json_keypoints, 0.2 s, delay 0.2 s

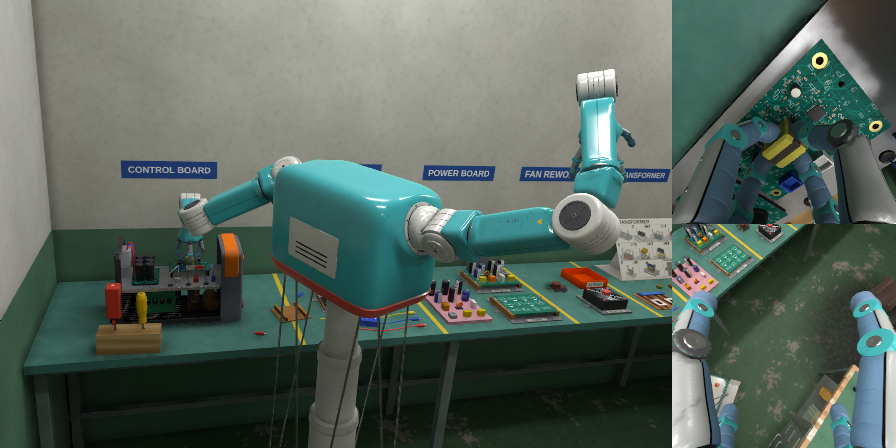R 329 -453 792, 67 9 -74, -31 -87 -38, 126, tips 0 -73 123, 72 0 123, 0 72 123, -72 0 123. L -86 742 198, -1 0 -100, 91 -42 -1, 21, tips 0 16 122, 13 0 122, 0 -18 123, -15 0 123. Base. Camera -954 -1001 1011, 63 70 -32, 76 -65 8
{"right": {"points": [248.7, -463.9, 880.7, 351.5, -389.6, 820.3, 306.6, -516.8, 764.2], "thumb": [0.0, -72.6, 123.2], "index": [72.4, 0.0, 123.3], "middle": [0.0, 72.4, 123.3], "ring": [-72.4, 0.0, 123.3]}, "left": {"points": [-84.5, 741.9, 317.9, -67.5, 733.9, 197.7, -104.5, 750.9, 198.2], "thumb": [0.0, 16.2, 122.2], "index": [13.5, 0.0, 122.3], "middle": [0.0, -17.9, 122.8], "ring": [-14.8, 0.0, 122.5]}, "base": [0.0, 0.0, 0.000]}

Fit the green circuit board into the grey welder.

{"right": {"points": [249.2, -463.6, 880.8, 351.9, -389.4, 820.3, 307.0, -516.6, 764.3], "middle": [0.0, 72.3, 123.3], "ring": [-72.3, 0.0, 123.3]}, "left": {"points": [-84.2, 741.7, 313.2, -73.9, 736.9, 193.1, -97.5, 747.8, 193.4], "thumb": [0.0, -15.8, 96.3], "index": [-25.5, -2.0, 85.3], "middle": [0.0, 25.0, 80.9], "ring": [26.1, -2.0, 82.5]}, "base": [0.1, 0.0, 0.000]}
